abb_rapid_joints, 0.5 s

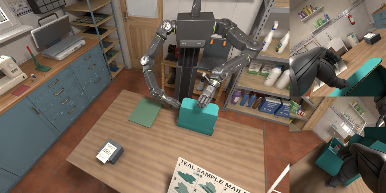R joints 39 31 -56 64 118 -47 -87, 544 -86 918, 11 42 -90, 22 87 43, 70, tips 13 -2 105, 18 81 105, 4 81 105, -11 81 103, -23 82 89. L joints 83 31 -90 80 57 -32 45, 680 46 1143, 23 -29 -93, -87 36 -33, 57, tips 12 -4 105, 18 -74 105, 3 -74 105, -11 -75 102, -23 -76 91. Torso joints 877. Base. Camera 1315 -96 1832, -67 -20 -71, -20 98 -9
T_ROB_R: MoveAbsJ [39.0,30.9,-56.2,64.5,117.7,-47.0,-86.8], vmax, fine, tool0;
T_ROB_R: g_MoveTo 70.4;
T_ROB_R: Set_thumb [12.7,-2.3,104.7];
T_ROB_R: Set_index [17.7,80.6,105.1];
T_ROB_R: Set_middle [3.5,80.7,105.2];
T_ROB_R: Set_ring [-10.7,81.2,102.6];
T_ROB_R: Set_little [-23.1,81.7,89.1];
T_ROB_L: MoveAbsJ [82.6,30.9,-90.1,79.6,57.0,-31.8,44.6], vmax, fine, tool0;
T_ROB_L: g_MoveTo 56.9;
T_ROB_L: Set_thumb [12.3,-4.4,104.6];
T_ROB_L: Set_index [17.5,-73.9,105.0];
T_ROB_L: Set_middle [3.2,-73.9,105.2];
T_ROB_L: Set_ring [-10.8,-74.7,102.3];
T_ROB_L: Set_little [-23.3,-75.9,91.4];
Set_torso [877.2];
Set_base [0.0,0.0,0.0];

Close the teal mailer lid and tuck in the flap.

T_ROB_R: MoveAbsJ [39.5,30.6,-57.5,63.6,116.5,-46.9,-85.7], vmax, fine, tool0;
T_ROB_R: g_MoveTo 55.4;
T_ROB_R: Set_thumb [12.8,-2.5,104.7];
T_ROB_R: Set_index [17.7,80.0,105.4];
T_ROB_R: Set_middle [4.3,63.7,105.3];
T_ROB_R: Set_ring [-10.7,82.0,102.6];
T_ROB_R: Set_little [-23.2,81.8,89.0];
T_ROB_L: MoveAbsJ [77.6,35.0,-89.0,88.1,46.8,-33.8,52.3], vmax, fine, tool0;
T_ROB_L: g_MoveTo 57.2;
T_ROB_L: Set_thumb [12.4,-4.2,104.6];
T_ROB_L: Set_index [17.5,-74.1,105.0];
T_ROB_L: Set_middle [3.3,-74.1,105.2];
T_ROB_L: Set_ring [-10.8,-75.2,102.3];
T_ROB_L: Set_little [-23.3,-76.0,91.8];
Set_base [0.1,0.0,0.0];
